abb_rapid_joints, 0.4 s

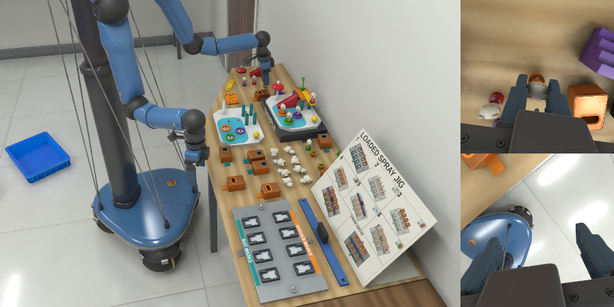R joints 31 2 110 0 -112 -28, 388 -402 903, 0 0 -100, -5 -100 0, 94. L joints 18 17 81 1 -90 -2, 548 370 848, 13 3 -99, 28 -96 0, 26. Torso joints 736. Base. Camera 680 -1437 1894, -13 75 -64, 98 18 1
T_ROB_R: MoveAbsJ [31.3,2.3,110.2,0.0,-112.4,-28.2], vmax, fine, tool0;
T_ROB_R: g_MoveTo 94.0;
T_ROB_L: MoveAbsJ [18.4,17.1,80.7,0.5,-89.8,-2.4], vmax, fine, tool0;
T_ROB_L: g_MoveTo 26.2;
Set_torso [735.6];
Set_base [0.0,0.0,0.0];

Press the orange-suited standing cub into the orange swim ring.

T_ROB_R: MoveAbsJ [31.2,2.3,110.2,0.0,-112.4,-28.1], vmax, fine, tool0;
T_ROB_L: MoveAbsJ [9.0,6.8,105.6,-1.1,-104.4,8.2], vmax, fine, tool0;
T_ROB_L: g_MoveTo 0.3;
